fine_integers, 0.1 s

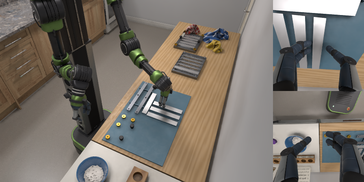R 343 -365 1084, 0 0 -100, -23 97 0, 39, tips 0 -28 145, 12 27 147, -12 27 147. L 570 107 912, 0 0 -100, -16 99 0, 39, tips 0 29 146, 12 -27 146, -12 -27 147. Base. Camera 956 -752 1904, -42 59 -69, 82 58 0
34258,-36507,108447,-3641,31161,11,3852,0,-2839,14542,1151,2725,14662,-1152,2721,14662,56978,10670,91208,-2518,31301,7,3907,0,2899,14583,1151,-2692,14631,-1152,-2744,14670,0,0,0

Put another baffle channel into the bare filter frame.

34269,-36513,108440,-3641,31166,-11,3854,0,-2850,14539,1151,2651,14658,-1151,2750,14658,56988,10915,89636,-2639,31296,15,3906,0,2893,14587,1152,-2633,14626,-1152,-2754,14664,1,-13,-3
